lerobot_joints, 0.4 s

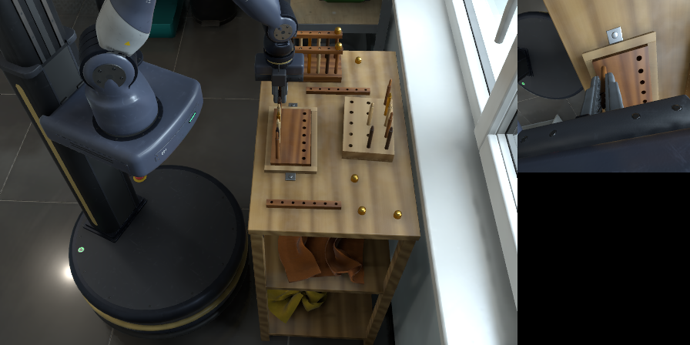R joints -40 36 108 0 35 106, 340 233 78, 0 0 -100, 91 41 0, 8. Torso joints 467. Base. Camera 749 -577 992, -31 51 -80, 88 47 -4
{"j1.pos": -39.9, "j2.pos": 36.4, "j3.pos": 108.0, "j4.pos": -0.4, "j5.pos": 35.3, "j6.pos": 105.8, "grip.pos": 7, "t1.pos": 466.7, "forward.pos": 0.0, "left.pos": 0.0, "turn_left.pos": 0.0}

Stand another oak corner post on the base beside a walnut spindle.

{"j1.pos": -40.0, "j2.pos": 38.1, "j3.pos": 108.1, "j4.pos": -0.5, "j5.pos": 33.7, "j6.pos": 105.9, "grip.pos": 20, "t1.pos": 466.7, "forward.pos": -0.1, "left.pos": 0.1, "turn_left.pos": 0.0}
